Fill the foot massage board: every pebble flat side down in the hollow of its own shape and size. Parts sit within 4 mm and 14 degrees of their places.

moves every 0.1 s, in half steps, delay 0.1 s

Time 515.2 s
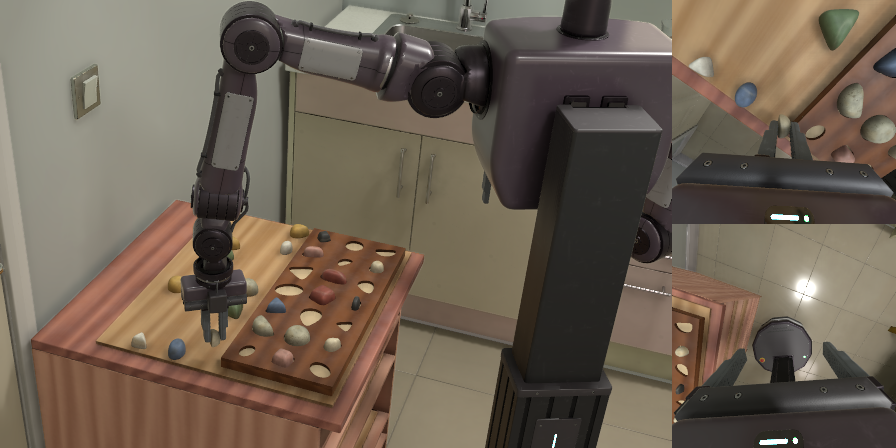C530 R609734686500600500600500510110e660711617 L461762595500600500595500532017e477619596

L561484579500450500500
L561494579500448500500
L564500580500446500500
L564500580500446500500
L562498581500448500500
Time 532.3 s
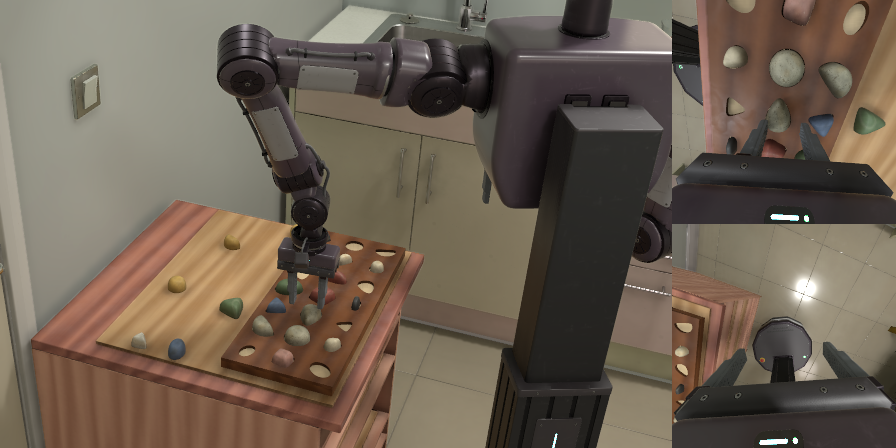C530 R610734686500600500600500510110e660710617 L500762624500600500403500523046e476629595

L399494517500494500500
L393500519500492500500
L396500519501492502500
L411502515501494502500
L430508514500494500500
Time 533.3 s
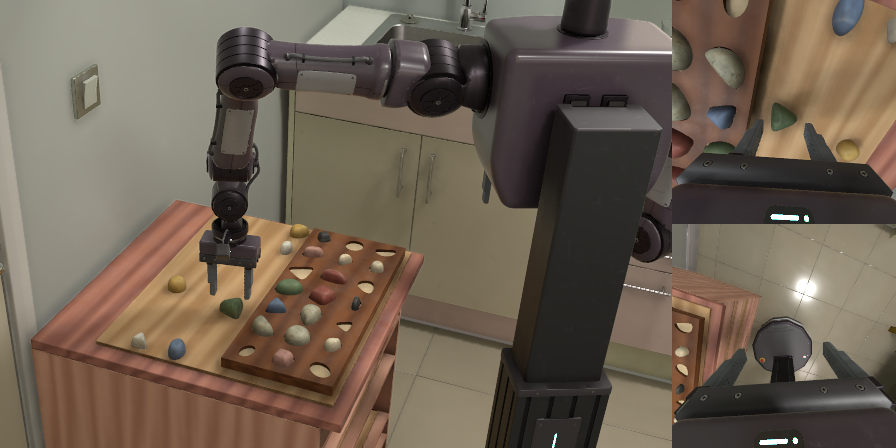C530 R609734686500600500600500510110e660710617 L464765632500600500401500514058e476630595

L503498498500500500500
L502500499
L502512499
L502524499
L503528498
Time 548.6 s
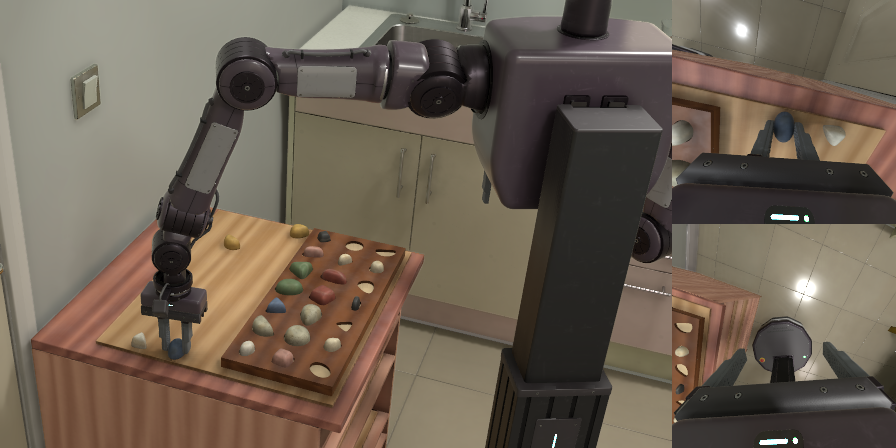C530 R610734686500600500600500510110e660711617 L442773597500600500402500519029e476634595

L506466498500498500500
L516446495500494500500
L536438490500488500500
L563450487501480502500e515442473
L588468480500474500500e515456473
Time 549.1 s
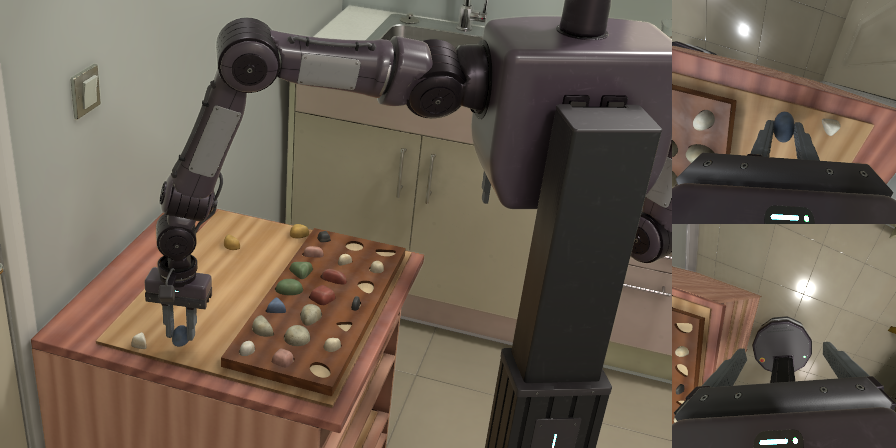C530 R609734686500600500600500510110e660711617 L447761596500600500401500512029e478620590

L599484477500470500500
L600494476500468500500
L600500479502468499500
L600500479502468499500
L601498478499468498500
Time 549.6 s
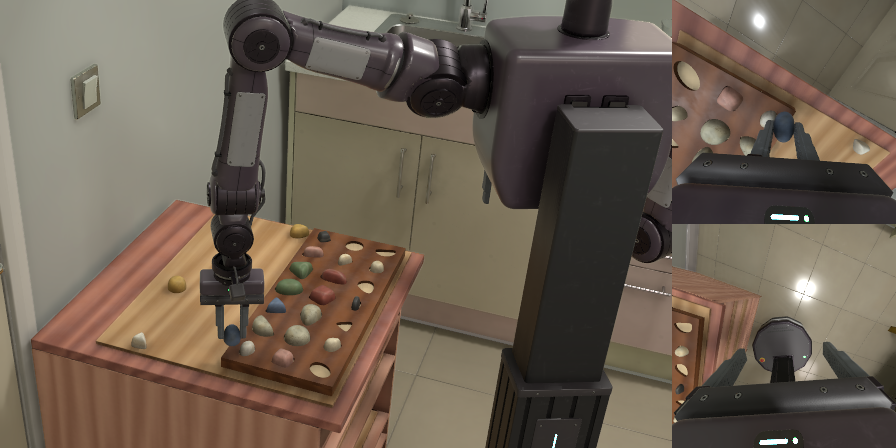C530 R610734686500600500600500510110e660711617 L474759590500600500402500483029e480614586

L601498478499468498500
L601498478500468500500
L600498479500468500500
L587502482500472500500
L568506483502476499500
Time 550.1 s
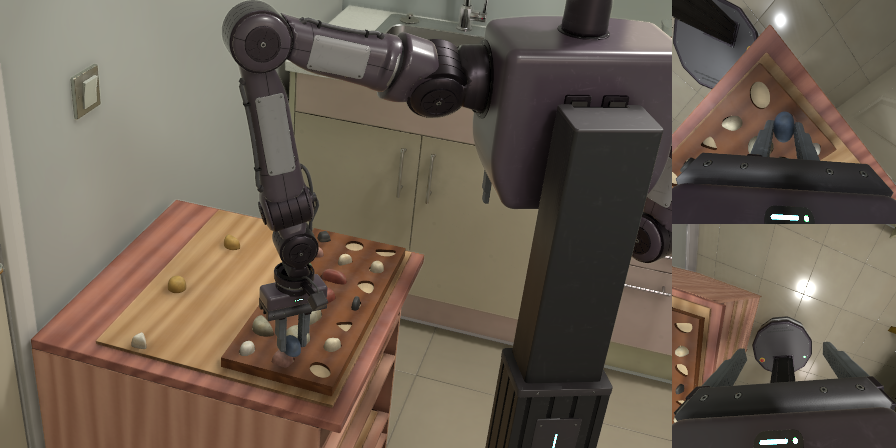C530 R610734686500600500600500510110e660711617 L501759584500600500411500454029e479618587

L546510488502482499500
L525514493500488500500
L510510497500494500500
L504502499
hold
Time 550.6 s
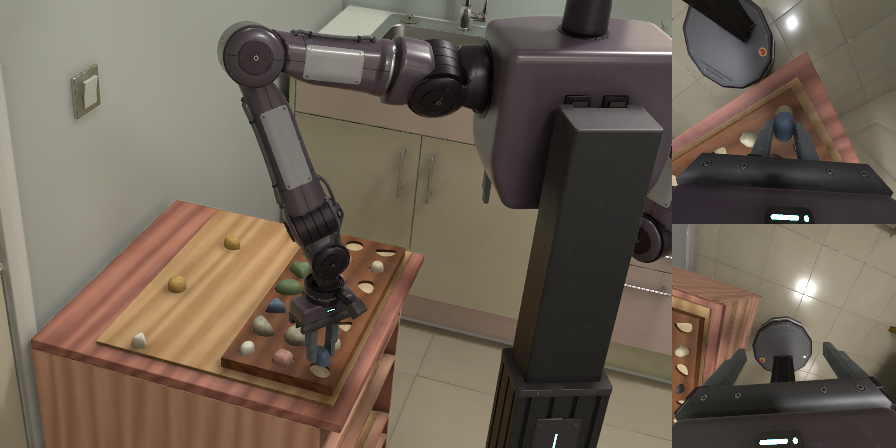C530 R609734686500600500600500510110e660711618 L509762582500600500418500443029e477623589

hold
L503512498
L503524498e492530516
L500524497e493532518
L500520497
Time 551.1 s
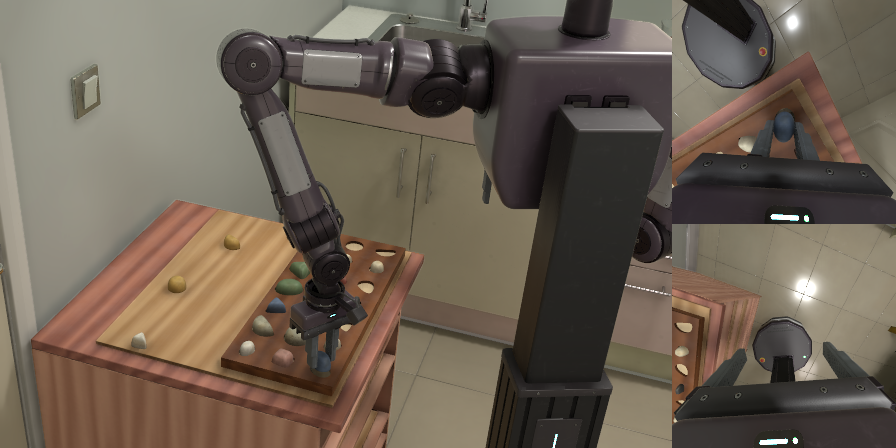C530 R610734686500600500600500510110e660711617 L510765582500600500418500443029e477627590

L502514499
L503510500500500500510
L502504499500500500508
hold
hold
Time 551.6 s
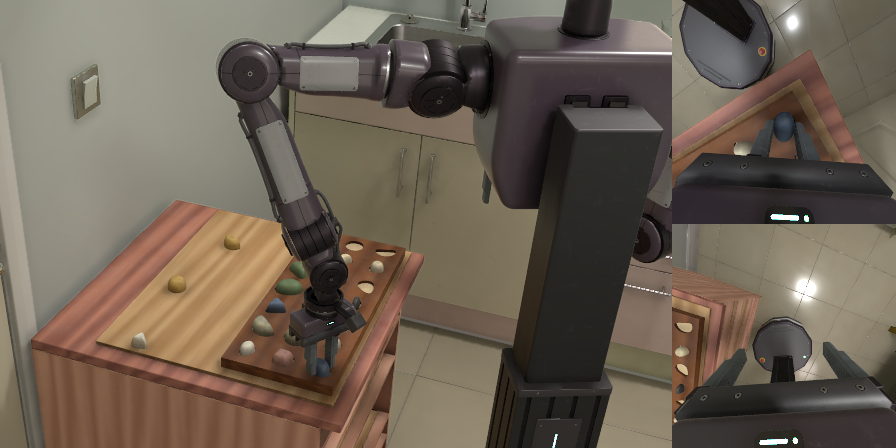C530 R610734686500600500600500510110e660711617 L509768582500600500418500443039e476631592

hold
hold
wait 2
L502482499
L497466500
L474464502500502503500
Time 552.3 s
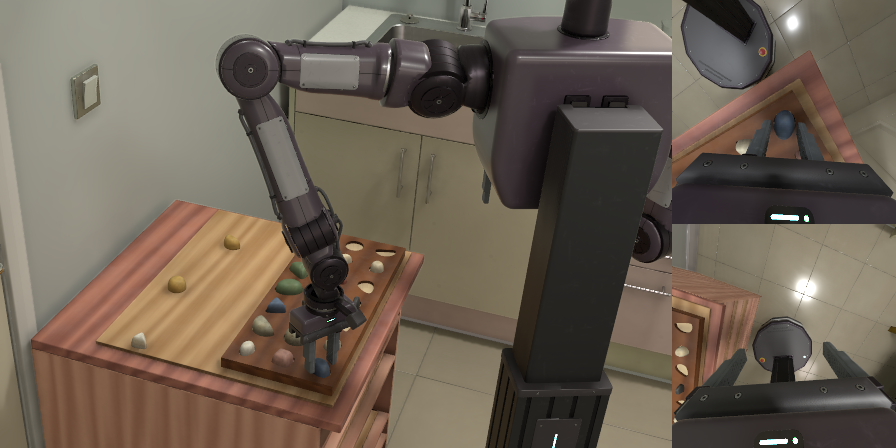C530 R609734686500600500600500510110e660711618 L509765582500600500418500443037e477627591

L449472509500504500503
L419486516500506500500
L400496521500508500500
L395498520500510500500
L395498520500510500500
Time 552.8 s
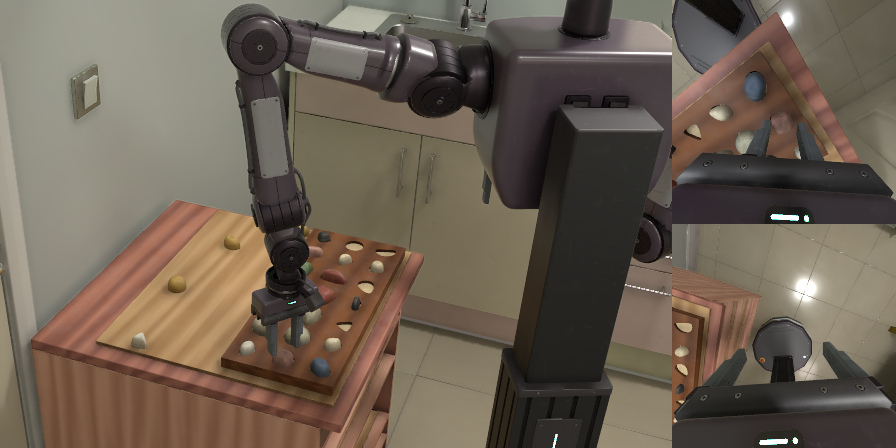C530 R610734686500600500600500510110e660711618 L490761586500600500415500448039e479617588

L396498522500510500500
L396498522501510502500
L395500520501510502500
L395500520500510500500
L394498523500510500500
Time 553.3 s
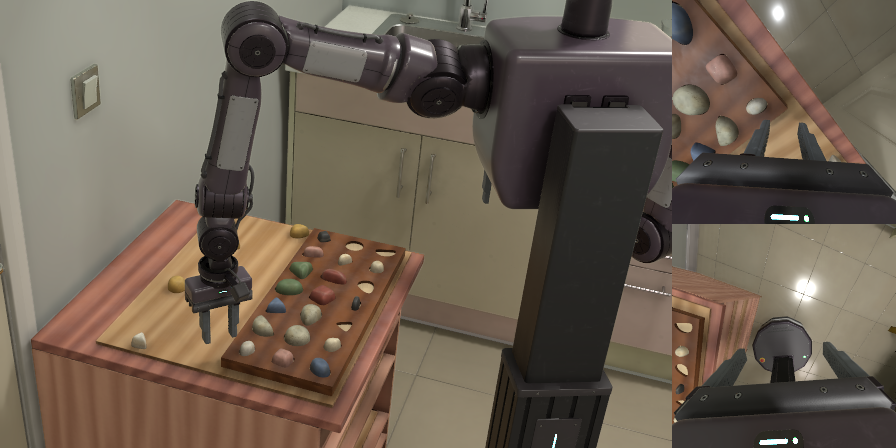C530 R610734686500600500600500510110e660711617 L460761593500600500410500456040e479617589

L396498522498510501500
L396498522500510503500
L397498521501510502500
L412500517500510500500
L430506514500508500500
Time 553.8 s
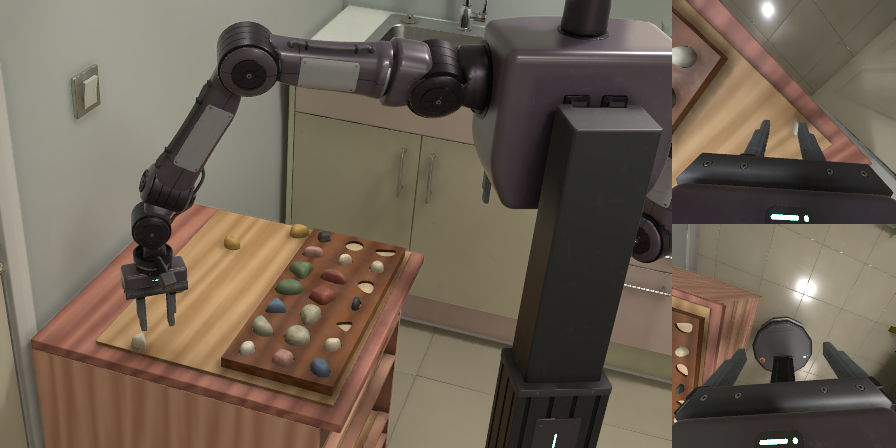C530 R609734686500600500600500510110e660711617 L429761600501600500406501466040e476629594

L460514508501506502500
L490520500500504503500
L503514498
L503502498
hold
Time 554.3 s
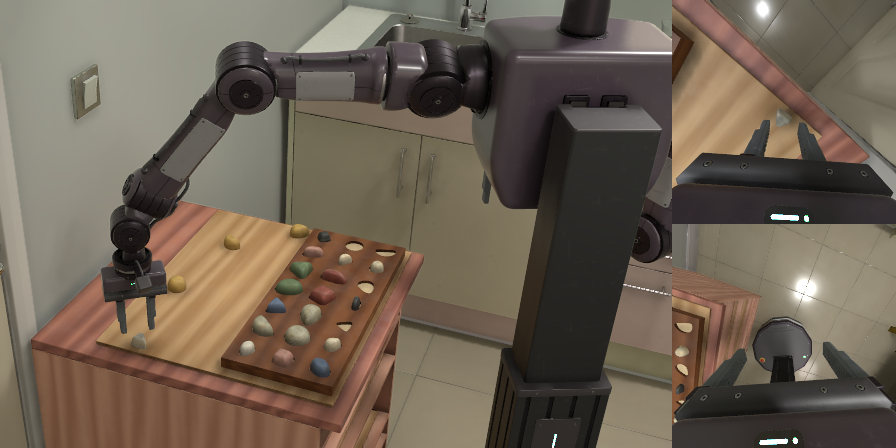C530 R610734686500600500600500510110e660711617 L424765601500600500405500469040e475636596

hold
L502512499
L502526499
L502528499
L502524499
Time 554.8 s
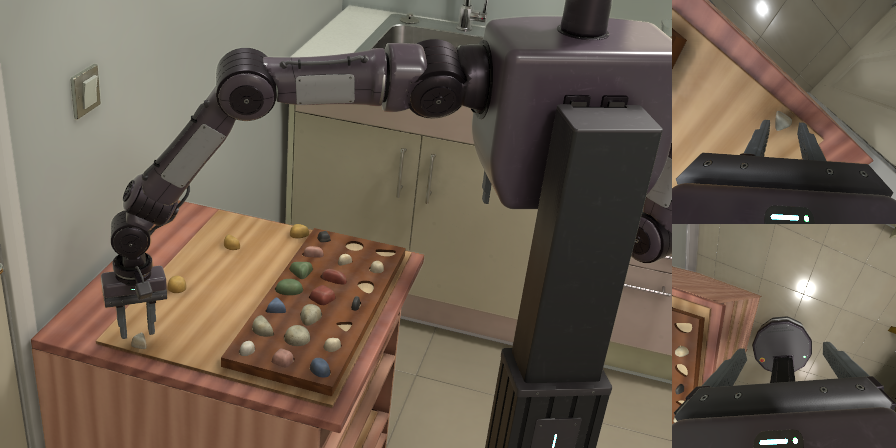C530 R610734686500600500600500510110e660711617 L423769601500600500405500469040e475639597

L503516498
L503508498500500500480
L503504498
L502502499
hold
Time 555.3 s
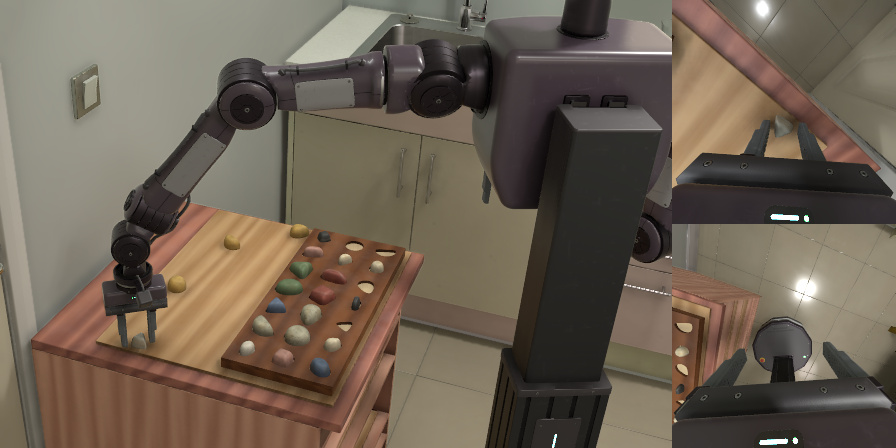C530 R610734686500600500600500510110e660711617 L423773601500600500405500469040e476644598

hold
L503498498
hold
L503498498500500500494
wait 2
L503482500
L506462501
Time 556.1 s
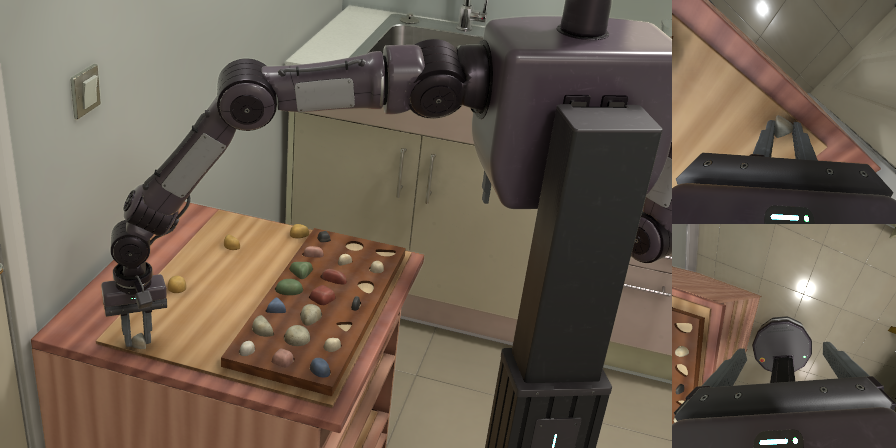C530 R609734686500600500600500510110e660711617 L424773601500600500405500469025e475642598

L520444503501504502500
L542438506501508502500
L572450508500514500500
L597470514500518497500
L606486517500520497500e510458480
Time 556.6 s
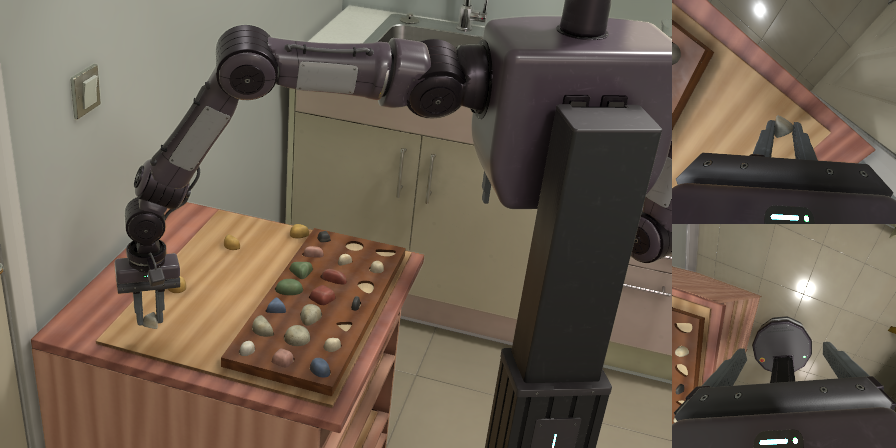C530 R610734686500600500600500510110e660711617 L435760603499600500403499476025e477623592

L606496517500522500500
L609500517500522500500
L609498517500522500500
L608498516500522500500
L608498516502520499500
